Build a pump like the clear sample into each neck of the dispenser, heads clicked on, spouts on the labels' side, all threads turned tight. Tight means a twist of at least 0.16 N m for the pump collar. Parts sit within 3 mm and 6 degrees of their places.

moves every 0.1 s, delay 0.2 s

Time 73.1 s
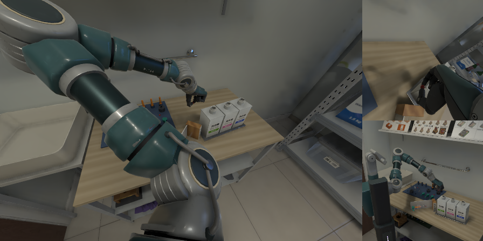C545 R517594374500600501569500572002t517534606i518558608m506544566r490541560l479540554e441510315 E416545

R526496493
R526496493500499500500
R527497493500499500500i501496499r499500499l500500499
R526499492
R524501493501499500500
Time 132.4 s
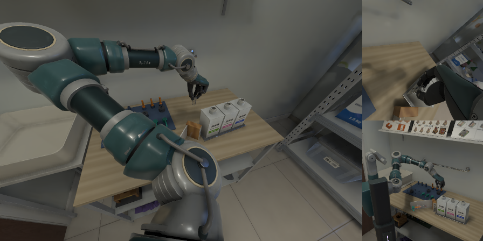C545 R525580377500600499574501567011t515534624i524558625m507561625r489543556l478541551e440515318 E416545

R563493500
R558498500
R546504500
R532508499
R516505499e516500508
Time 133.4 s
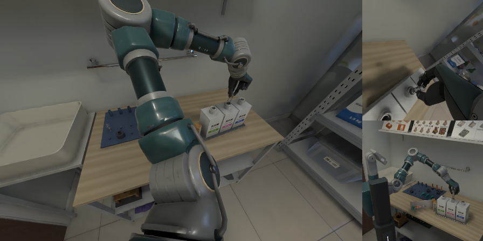C545 R559580378500600500574500567011t515534624i524558625m507561625r489543556l478541551e468509337 E416545

R499500499
hold
hold
hold
R499503501498500497500
R498506502495500494500
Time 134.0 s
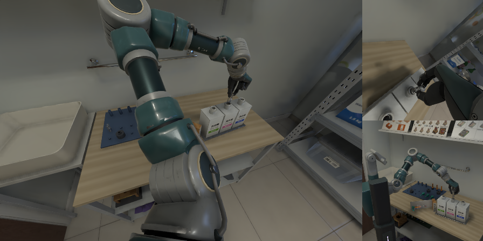C545 R559580378500600500574500567011t515534624i524558625m507561625r489543556l478541551e467509337 E416545

R498507502495500494500
R499507500
R500509499499500499500
R500512498
R500516499
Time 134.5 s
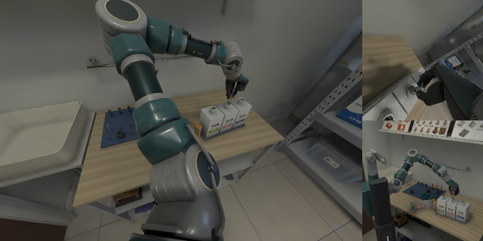C545 R559584379507600494574499567011t515534624i524558625m507561625r489543556l478541551e465513338 E416545

R500518499
R500513499
hold
hold
hold
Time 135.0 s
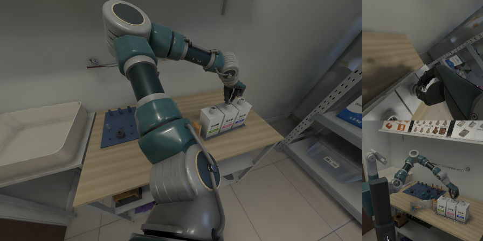C545 R559590379507600494574499567011t515534624i524558625m507561625r489543556l478541551e466514339 E416545

R500500499500499500500t501504499i499498500m500498499
R500500499500498500500t500501500i500499500m500499500
R501499499501498500500t500499500i500501500m500501500
R501499499501498500500t500498500i500502500m500502500
Rt500498500i500503500m500503500
R498498499500499500500t500498500i500503500m500503500
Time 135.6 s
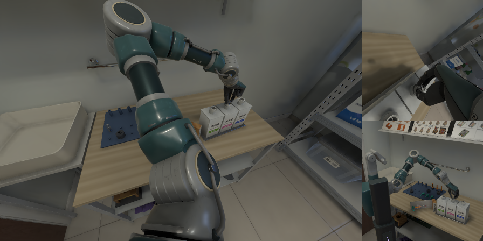C545 R559590379507600495573498569015t515532625i524560625m507563625r489543556l478541551e466513339 E416545

R493490498500501500500t500494500i500507500m500506500r500499502l500499501
R484482497500503500500i500507500m500504500r501497504l501498505
R465483496r500498506l500499504
R446490496500501501500i499502500r500499504l501499503e456502471
R435496496l500500502e450507464
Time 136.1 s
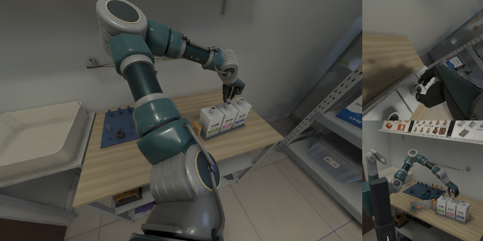C545 R551585378507600495574499567028t515526625i524568625m507569625r490540561l478540555e458513334 E416545

R433499495500500501500r500500502e450514461
R433501495501500501500r500500502l500500502e451522460
R434502495r500500502e455526458
R434504494r500500502l501500502e461529457
R434505494500500502500r500500502e466531456
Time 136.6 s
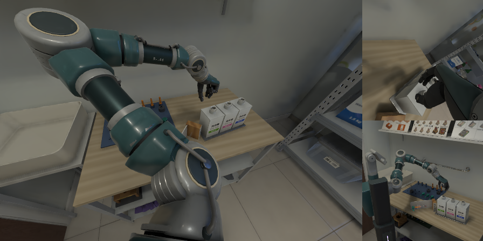C545 R517585377506600496574498567028t515525625i523569625m507569625r490540564l478539558e433521313 E416545

R434506495e471531457
R434506496e477531459
R434507495501500501500e482529459
R434508495501500502500e486531463
R435509495e489545471
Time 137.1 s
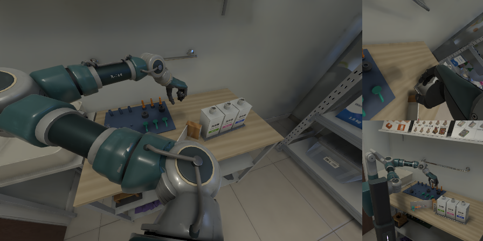C545 R486587375505600497574499567028t515525625i523569625m507569625r490540566l479540559e418537289 E416545

R436510496e492561479
R435511496500500501500e498569486
R435512495501500502500e504565492
R436514495e508557498
R436515496501500502500e511550505
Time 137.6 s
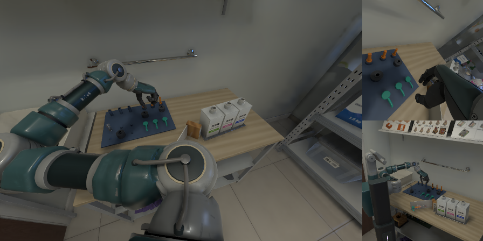C545 R448594373504600498574499567028t515525625i523569625m507569625r490540566l479540559e416567277 E416545

R436516496e513544513
R437518496500500502500e514538519
R438522496500500502500e512527521
R440525497501500502500e506511517
R445527497e501498512
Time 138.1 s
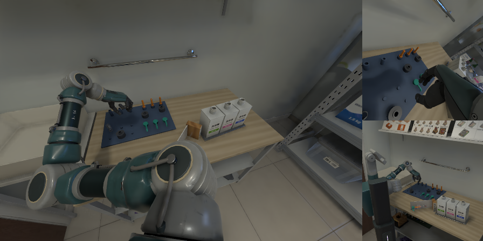C545 R418602371502600499574499567028t515525625i523569625m507569625r490540566l479540559e422588282 E416545

R452529497
R468528499501499502500
R483523500
R494513500
hold
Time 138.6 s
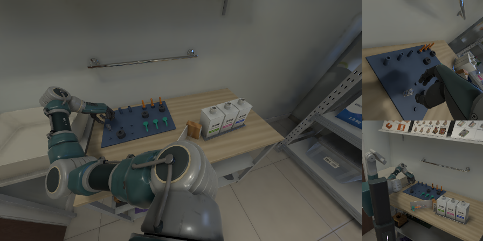C545 R394618370502600500574499567028t515525625i523569625m507569625r490540566l479540559e423588286 E416545

hold
R501498500500500501500
R501499500t500503500i500497500m500497500
R501505501t500506500i500495500m500495500
R501512501i500495500m500495500
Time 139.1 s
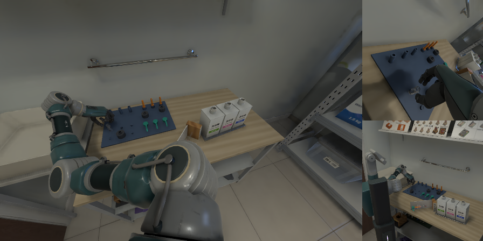C545 R393620370500600500574500567028t515525625i523569625m507568625r490540566l479540559e423589286 E416545

R501515501t500505500i500495500m500495500
R501512500t500505500i500495500m500495500
R501507499t500505500i500494500m500495500
Rt500500499i500494500m500499500
R501500499t500504499i500499499m499499499
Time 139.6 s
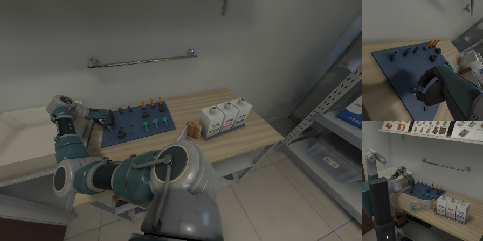C545 R393626371500600500574500567014t515532625i524561626m507561626r490540566l479540559e424591287 E416545

Rt501509497i499498498m499497498r500500498l500500499
Rt501509498i500499499m500497499r500500497l500500497
Rt501507498r500500497
Ri500497499r500500497l501500498
Ri499496499r500500497l501501498
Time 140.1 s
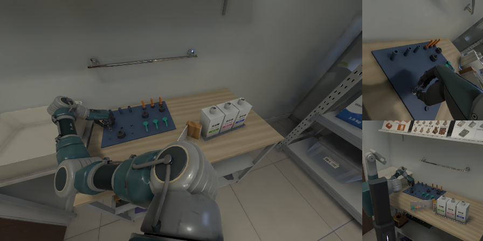C545 R393626371500600500574500567012t515533624i524560625m506560625r490540564l478540557e424591287 E416545

R502498499r500500497l501501498
R509489500r500501498l500500498
R519480501r500501498l500501498
R538476503
R554478504r500501498e504511490
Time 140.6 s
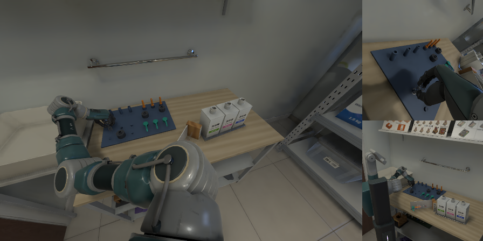C545 R397622371500600500574500567012t515533624i524560626m507561626r490541560l479541554e425591286 E416545

R563479504t501508498m499496498l500500499
R566479505m499495498
R567479505i499495498r500501499l500500499
R567479505499500500500r500501499
R566479505r500501498
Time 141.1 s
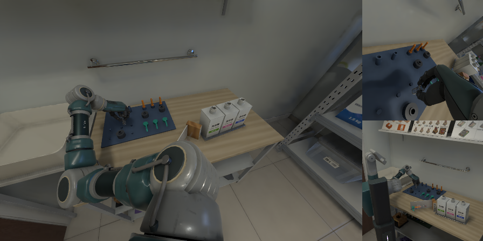C545 R427611374499600501574500567011t515533624i524560625m506560625r490542558l478541552e427598283 E416545

R567478506
R567479506
R567479505
R566480505
R566480505
